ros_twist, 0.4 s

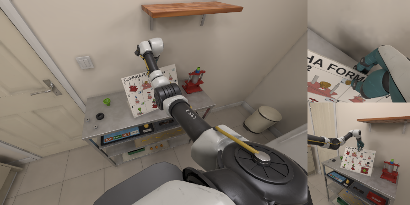R 681 -327 251, -15 3 -99, 97 -17 -16, 4, tips 15 38 124, 24 55 126, 6 59 123, -10 43 56, -22 42 51. Base. Head -27 48. Camera 64 -39 698, 59 -30 -75, -45 -89 0

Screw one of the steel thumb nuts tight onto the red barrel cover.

twist: {linear: {x: 0.003, y: 0.000, z: 0.012}, angular: {x: 0.00, y: 0.00, z: 0.00}}
gripper: {position: 0.051}
thumb: {thumb_x: 0.000, thumb_y: -0.058, thumb_z: 0.001}
index: {index_x: -0.001, index_y: 0.052, index_z: -0.003}
middle: {middle_x: 0.000, middle_y: 0.047, middle_z: 0.006}
ring: {ring_x: 0.000, ring_y: -0.005, ring_z: 0.013}
little: {little_x: 0.000, little_y: -0.004, little_z: 0.016}
cmd_vel: {linear: {x: 0.000, y: 0.000}, angular: {z: 0.000}}
head: {pan: 0.00, tilt: 0.00}
